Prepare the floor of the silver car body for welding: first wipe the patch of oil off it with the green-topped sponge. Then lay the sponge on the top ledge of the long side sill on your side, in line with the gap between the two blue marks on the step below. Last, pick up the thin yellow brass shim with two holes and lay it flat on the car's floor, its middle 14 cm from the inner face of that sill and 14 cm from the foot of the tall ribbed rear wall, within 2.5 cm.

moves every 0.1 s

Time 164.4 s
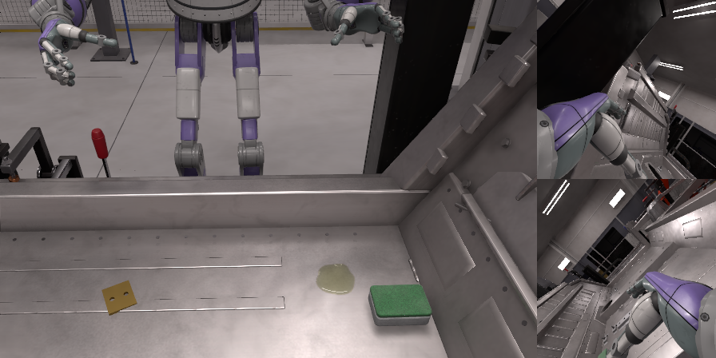C537 R416578449590517460458507409096t515488623i521606624m504606625r487607622e369577564 L547573466486514402406529518096t515512623i521394624m504394625r487393622e580544559

hold
Rm500498500
Ri498500500m500481499r500489501
Ri496500500m500456485r500458494
Ri495500500m502444462r502436467
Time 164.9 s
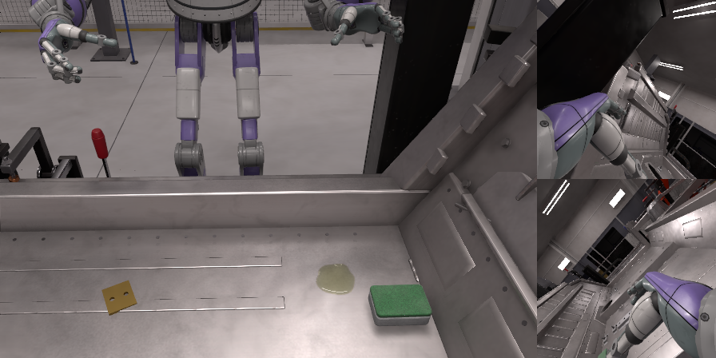C537 R416578449590517460458507410087t515488623i518605624m504574619r487580621e369577564 L547573466486514402406529518096t515512623i521394624m504394625r487393622e580544559

Ri496500500m502457456r503447447
Rm502480467r502475456
Rr501495477
Rm500498493r500499493
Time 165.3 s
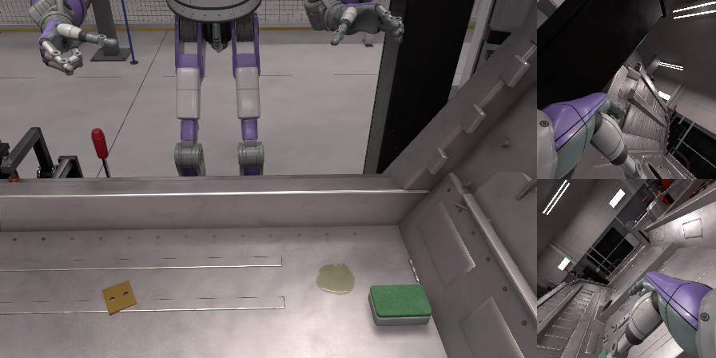C537 R416578449590517460458507410072t515488623i515605624m506543578r490539571e369577564 L547573466486514402406529518096t515512623i521394624m504394625r487393622e580544559

Ri500497501m500500495r500500495 Lr500501500
R500500498500499500500t500506501i500489501r500501496 L498502499499501499500t500496501i500505501m500505500r500505500
R500499496501498499500t500511502i500484500 L495506498498502499500
R501498493502497498500t500512501i500486496 L491511495496504498500i500505501m500505500r500505500
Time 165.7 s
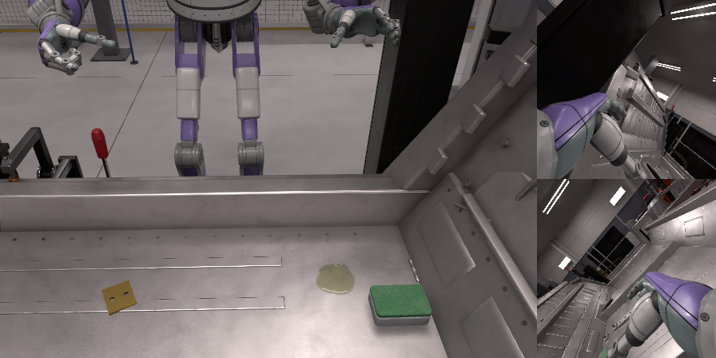C537 R417577448591516461460508409057t515495625i515592625m506543574r490540566e367577562 L545575465484512402407530519095t515508624i521399625m504398625r488398622e579546560

R501497491502496497500t500511500i499491494 L487515493494505496500t500497501m500501500r500504500
R501496488503494497500t500510494i500495493 L483519491493506495500t500489502i500506501m500502500
R501495486504493497500t500508494i500499499 L480521490493507494500t500497500i500502500m500503500
R501495484505493497500t500513500i501488496m500500499r500500498 L478522487493507493500t500492501i500504501
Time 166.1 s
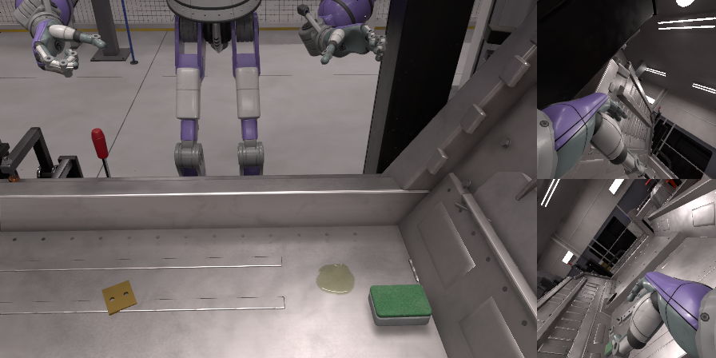C537 R417576443594514470468514406041t515508620i515585619m506543574r490540566e363574555 L538582462476504403411540523085t515502625i521403626m504401625r488401622e573556559

R502495483506493497500t500496503i500500498m500500501r501500500 L476525485492507492500t500484501i500509501m500506500
R502494480507492497500t500499498r500500501 L473527482492507491500t500503499i500499499m500501500
R502493479508491496500t500503496i500501501m501500500r500500501 L472527479493507490500i500496499m500499500
R502492478509491497500t500519494i501487499m500500497r500500498 L471526476494507490500
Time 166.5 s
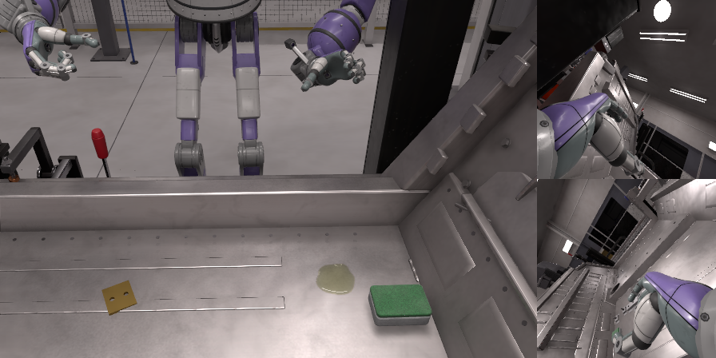C537 R419573436598511483480525405036t515511620i515582617m506544574r490540566e362572542 L527593454467497406420554526084t515502625i521403626m504402625r488401622e562569554

R502492478509492498500t500501496i500501500m500500499r500500499 L471525473495507489500
R502493477510493498500t500502500i500496499m500500499r500500499 L471524471496507487500e474516468
R502493476511493499500t501505500i501494498m500500497r500500497 L472523468497507486500
R503492476511493500500t499494498i499505500m500500501r500500501 L474521466499507486500
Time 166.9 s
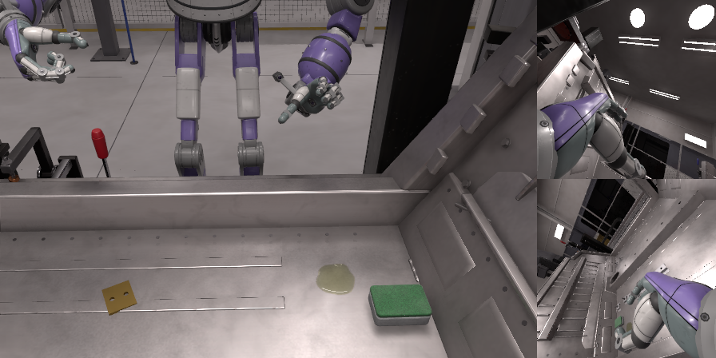C537 R420570427599510495491539408024t516519619i516573616m506544571r490540564e363568528 L514602441458498409434569530088t515505624i521402626m504402625r488401622e551577541

R503491475511493501500i499509500m500500502 L475519464501507485500
R504492476511495502500 L478516463502507484500
R504491476512496504500t499496499 L480513461504507484500
R504491476512496505500t499499500 L482510460505507484500
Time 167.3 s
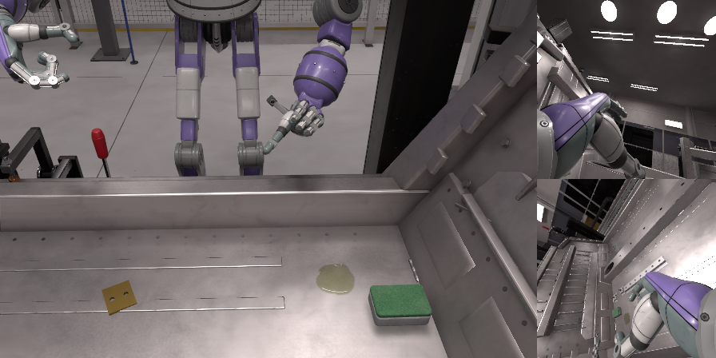C537 R421566417599513505497554416039t514510616i515584616m506544574r490540566e365561512 L505609426450511414454580538088t515505624i521402626m504402625r488401622e541578527

R504491476512497507500 L485506461507506483500
R504492477511499508500 L488503461508506483500
R505491478510500510500t501500499 L490499460509505483500
R504492479510500511500 L493497461510504483500
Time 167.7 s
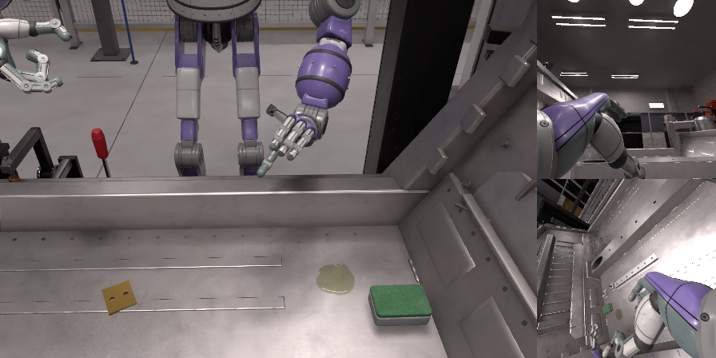C537 R423563408597524510492565425040t514510615i515584616m506544574r490540566e371551498 L500610410448532421477584549088t515505624i521402626m504402625r488401622e537573515

R504491479509501513500t501500500 L495494463510503484500e503480475
R504491480508502514500 L498491464511502484500
R505492481507503515500 L500489466511501484500
R505493483505504516500 L502488468511501483500
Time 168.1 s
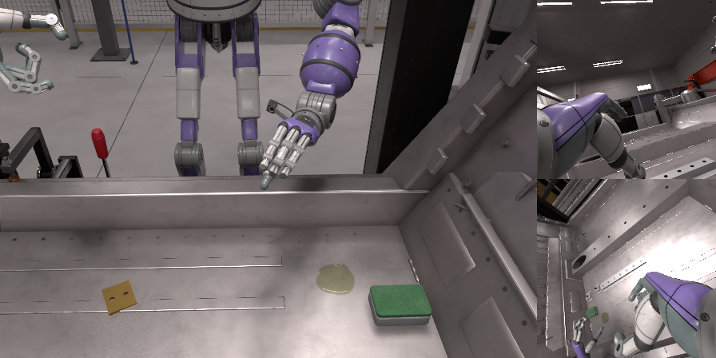C537 R424561400591540511477571433040t515510616i515584616m506544574r490540566e378539487 L499608396456554429497578562088t515505624i521402626m504402625r488401622e538565506

R504493484504505517500 L504486470511500484500
R503493484503505518500 L507484472511498484500
R503494485501505519500 L510484476510498485500
R503495487499505519500 L513483479509498486500
